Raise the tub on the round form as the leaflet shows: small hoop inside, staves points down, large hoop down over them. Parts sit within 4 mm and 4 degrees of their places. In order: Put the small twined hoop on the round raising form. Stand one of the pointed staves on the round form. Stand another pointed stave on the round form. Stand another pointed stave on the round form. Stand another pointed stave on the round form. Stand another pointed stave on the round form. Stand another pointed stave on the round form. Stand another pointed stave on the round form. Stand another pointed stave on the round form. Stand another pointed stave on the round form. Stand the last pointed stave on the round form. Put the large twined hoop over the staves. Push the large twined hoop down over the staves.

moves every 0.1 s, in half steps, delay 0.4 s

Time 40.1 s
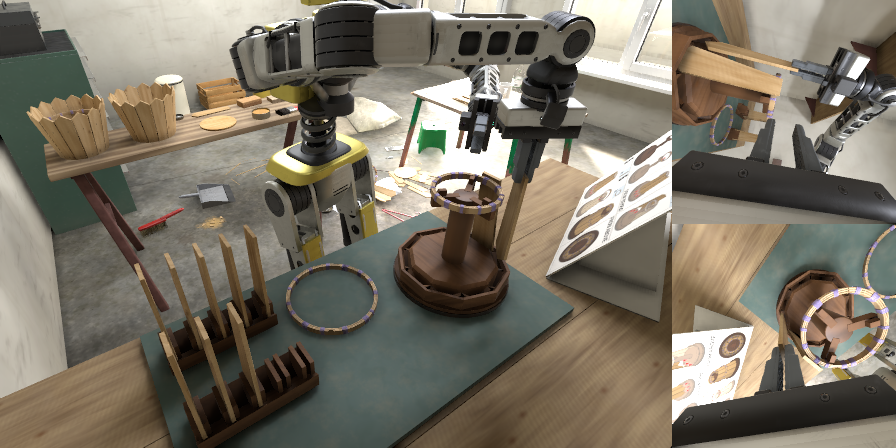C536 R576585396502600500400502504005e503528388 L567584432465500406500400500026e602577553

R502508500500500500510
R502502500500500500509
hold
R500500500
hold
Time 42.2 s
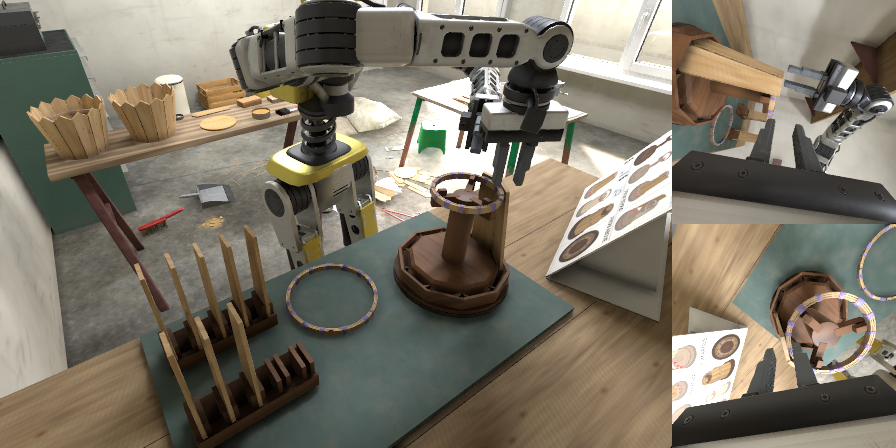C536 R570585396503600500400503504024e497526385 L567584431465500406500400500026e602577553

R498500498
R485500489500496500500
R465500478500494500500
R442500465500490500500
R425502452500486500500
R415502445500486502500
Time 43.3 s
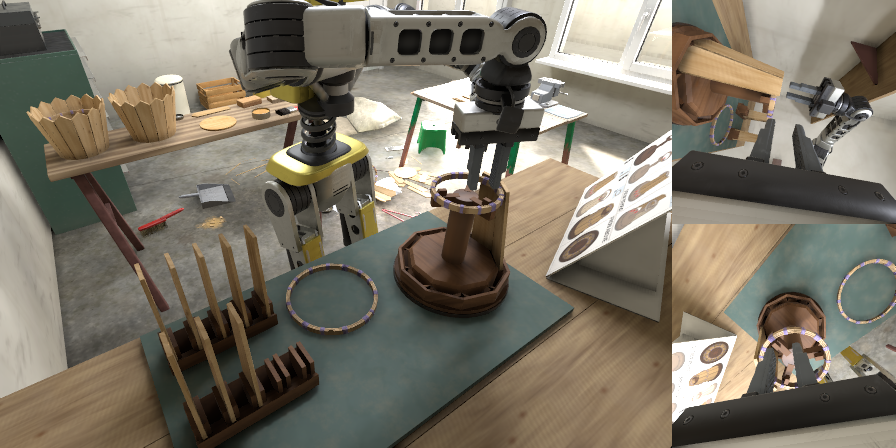C536 R554582385503600500400503494024e480526378 L567584432465500406500400500026e602577553

R411500443500486502500e420512503
R411500443500486502500
R413502445500484502500
R413502443500484502500
R411500441498484500500
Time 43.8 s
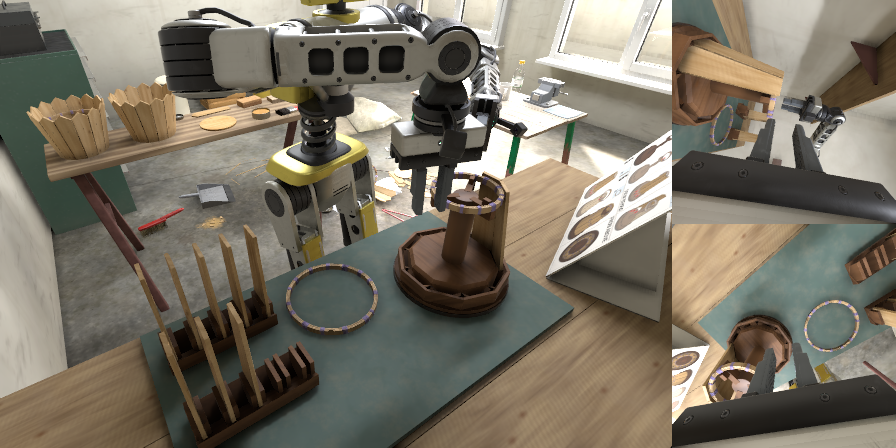C536 R529582370502600500402502479024e456531375 L567584432465500406500400500026e602577553

R411500443498484500500
R411502445500486502500
R413502443500486502500
R413502443500484502500
R411502443498484502500
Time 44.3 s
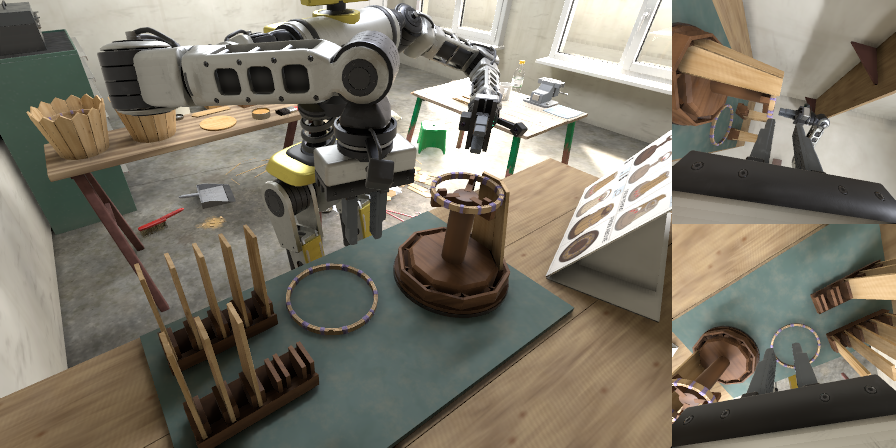C536 R505583354502600501407502464024e436536378 L567584432465500406500400500026e602577553

R415506445498486502500
R423512449500486502500
R446530465500490502500
R471548482
R488548493498498502500
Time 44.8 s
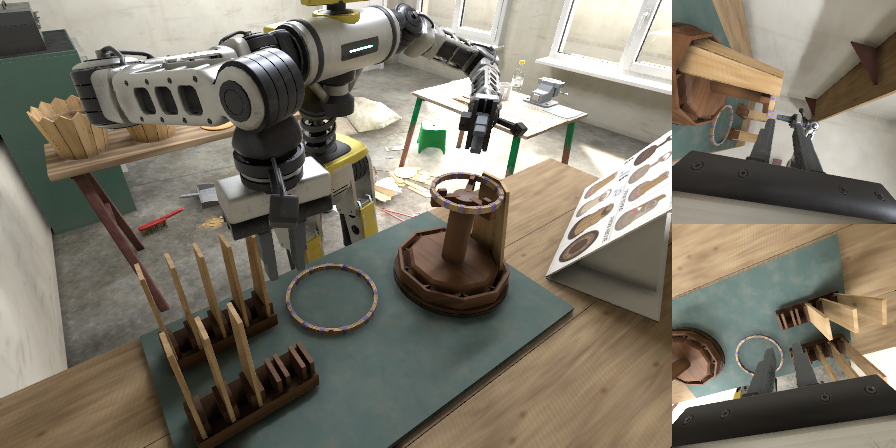C536 R480583338501600500413501451024e425542382 L567584432465500406500400500026e602577553

R498538498
R502520500
hold
R500500500
hold
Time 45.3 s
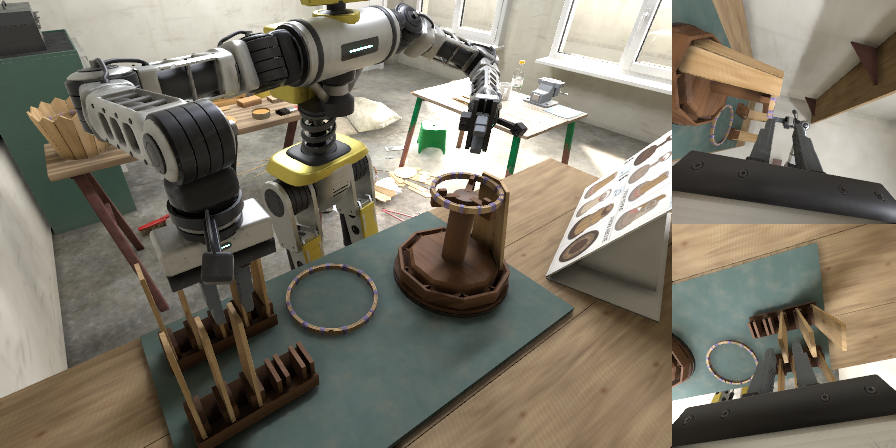C536 R468592330500600500416500445024e421545384 L567584432465500406500400500026e602577553

R500500500500500498476
hold
hold
hold
R500496500
R500480500
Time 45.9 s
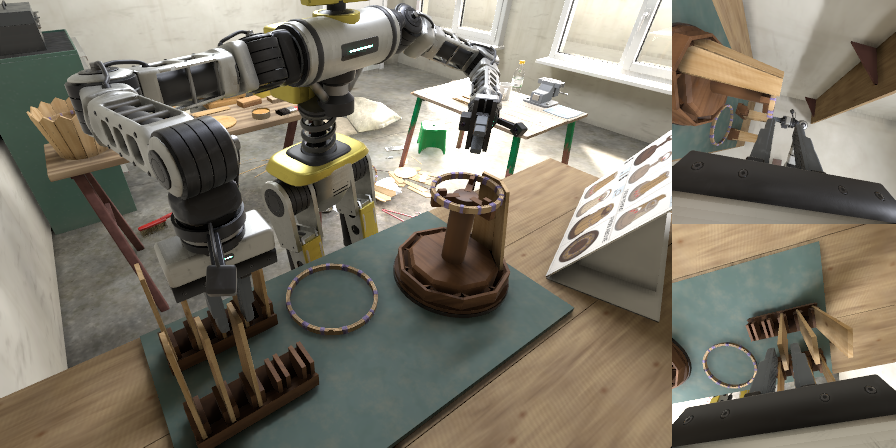C536 R468594330500600500417500445006e421546385 L567584432465500406500400500026e602577553

R502458500e506482500
R504434500e510478495
R510420505500504502500
R541440516502516502500
R576466528502528500500
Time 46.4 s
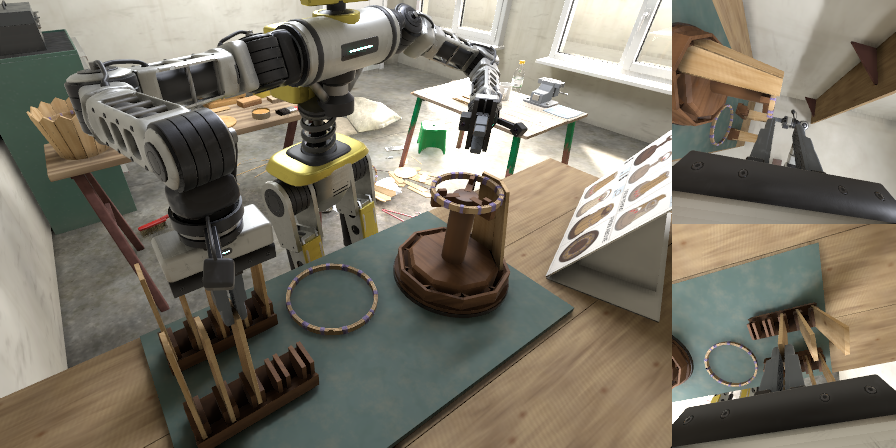C536 R468591330501600500417500445005e420546385 L567584431465500406500400500026e602577553

R596486536500534500500
R600496538500538500500
R602502540500538498500
R602502540500538498500
R602500538500540498500e561472486
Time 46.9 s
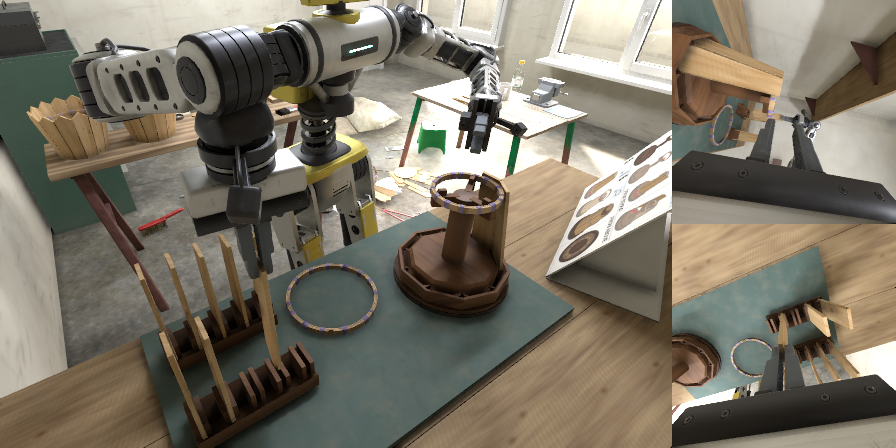C536 R479577334500600500409500458005e426539382 L567584431465500406500400500026e602578553

R604500538500540500500
R602500540500538500500
R602502540500538498500
R602500540500538498500
R600500542500538500500
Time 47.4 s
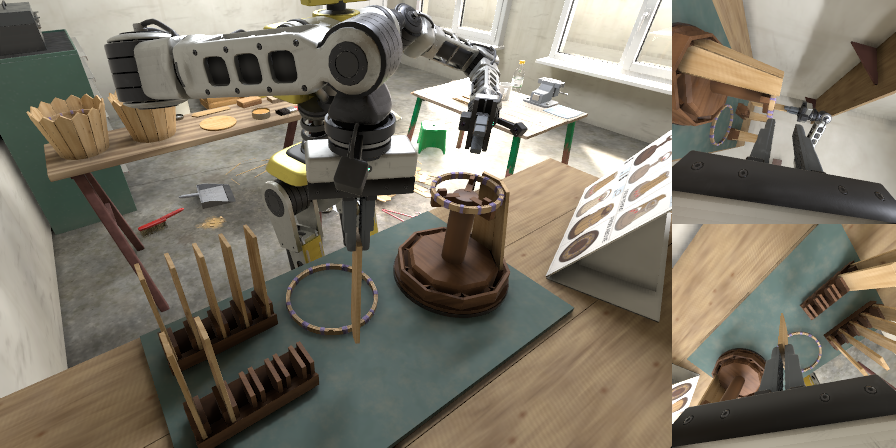C536 R508577345500600500400500493005e441533377 L567584431465500406500400500026e602577553

R598500546500536500500
R595500552500532498500
R593498557500528498500e581484519
R588498563500526500500e581484525
R586498565500524500500e580492529
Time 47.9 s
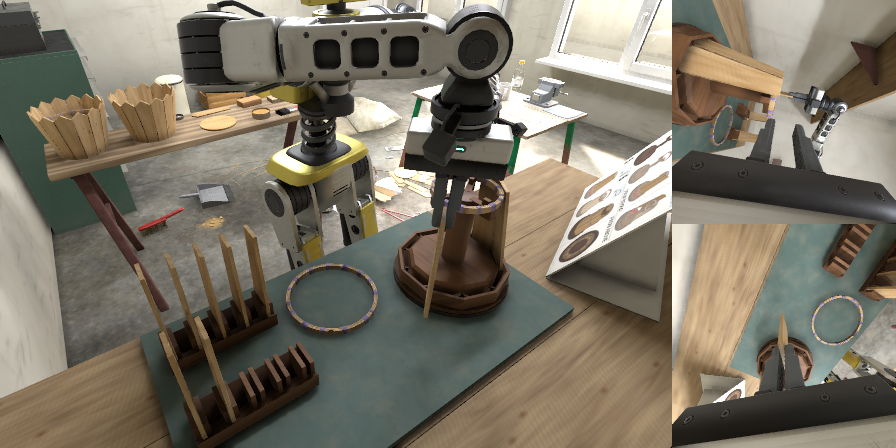C536 R536577356500600500404500529005e464528375 L567584431466500406500400500026e602577553

R584502565500524500500e578494535
R577506561500522498500e572498534
R563514554498518498500
R536524534
R509530513500504498500
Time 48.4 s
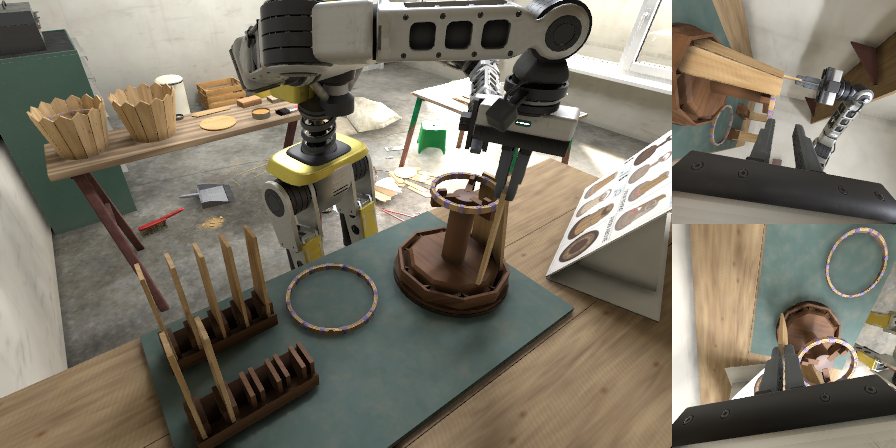C536 R561577373500600500415500553005e487525381 L567584431465500406500400500026e602577553

R498522502
hold
hold
hold
R498508502498498500500
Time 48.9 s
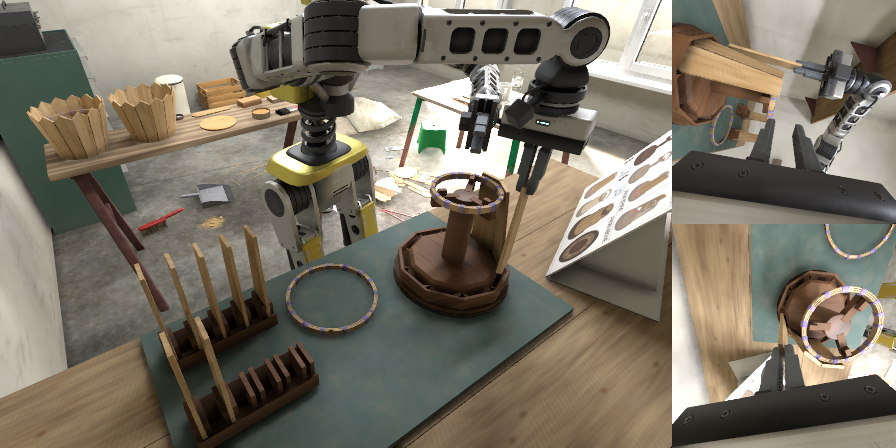C536 R572582383501600500422501562005e499527387 L567584432465500406500400500026e602577553

R494518504498498498500
R494526504498500498500
R496526504
R498524502500500498500
R500520500
